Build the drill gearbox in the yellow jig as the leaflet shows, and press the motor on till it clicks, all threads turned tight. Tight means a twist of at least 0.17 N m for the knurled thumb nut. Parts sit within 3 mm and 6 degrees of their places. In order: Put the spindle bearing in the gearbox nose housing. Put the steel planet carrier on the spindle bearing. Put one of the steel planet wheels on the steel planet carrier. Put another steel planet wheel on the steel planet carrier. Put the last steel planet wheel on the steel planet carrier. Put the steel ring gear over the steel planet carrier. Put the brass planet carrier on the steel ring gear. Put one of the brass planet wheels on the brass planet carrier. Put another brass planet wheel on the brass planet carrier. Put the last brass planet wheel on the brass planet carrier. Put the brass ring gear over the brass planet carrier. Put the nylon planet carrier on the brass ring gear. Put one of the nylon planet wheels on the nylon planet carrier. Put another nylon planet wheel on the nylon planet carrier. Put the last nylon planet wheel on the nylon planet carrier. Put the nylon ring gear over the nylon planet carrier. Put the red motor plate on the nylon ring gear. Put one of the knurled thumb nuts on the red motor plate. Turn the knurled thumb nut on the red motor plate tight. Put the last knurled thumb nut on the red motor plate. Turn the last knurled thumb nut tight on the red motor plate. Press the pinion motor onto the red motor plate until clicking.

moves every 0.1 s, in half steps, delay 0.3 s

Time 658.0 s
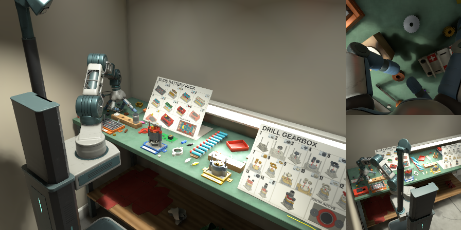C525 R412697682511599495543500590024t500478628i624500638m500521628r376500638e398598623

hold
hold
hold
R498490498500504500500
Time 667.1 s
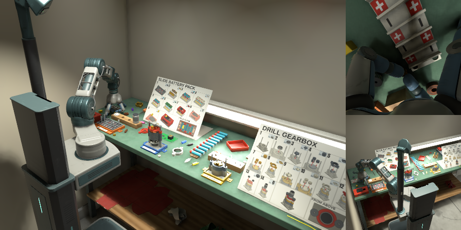C525 R403704686500600500591500459005t500489629i625500637m500513629r375500637e393605624

R500498500t500502498
R500490500i493500507r507500507
R500484498i492500506r508500506
R500476498i492500506r508500506
R500464500i493500505r507500505
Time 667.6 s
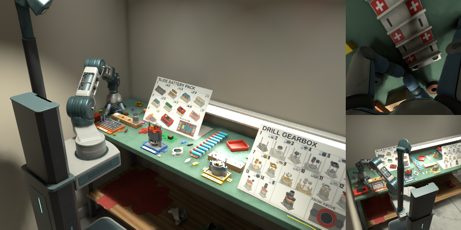C525 R403704686500600500591500459005t500488628i624500638m500512628r377500639e393605624

R500452502i493500505r507500505
R500440500i493500505r507500505
R500446500i493500505r507500505
R500470500i493500504r506500503
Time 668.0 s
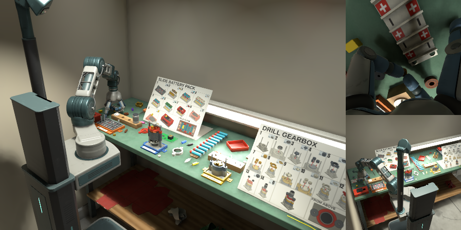C525 R403699686500600500591500459005t500488628i615500646m500512628r386500646e393602622

hold
hold
Ri498500501r502500501
R502500496
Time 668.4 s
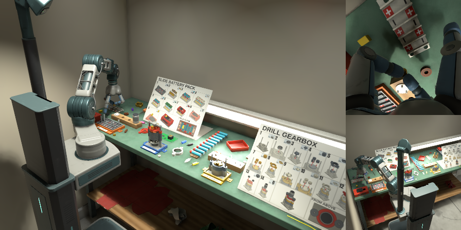C525 R403689686500600500591500459005t500488628i606500651m500512628r394500652e393599619

R512496485500502500500
R523490472500504500500
R537482455500506500500
R548478443500508500500
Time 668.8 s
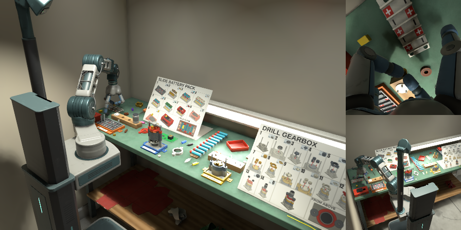C525 R403689686500600500591500459005t500488628i603500653m500512628r397500653e393599619

R558474427500510500500
R565472418500512500500
R567470414498512500500
R567470414498512500500e508472442
